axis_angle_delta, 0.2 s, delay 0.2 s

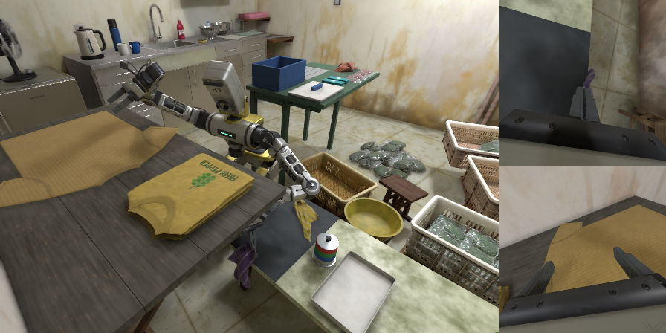R 515 -226 640, 81 -35 -46, -39 -92 1, 110. L 398 349 73, 33 38 -87, 92 -32 21, 2. Base. Camera 1018 773 1003, -68 -47 -56, -56 83 -2

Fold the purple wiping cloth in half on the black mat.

left position: -4.3 3.2 -0.6; rotation: 0.51 0.84 0.21 8.7; gripper: 0.0
base: 0.0 0.0 0.0
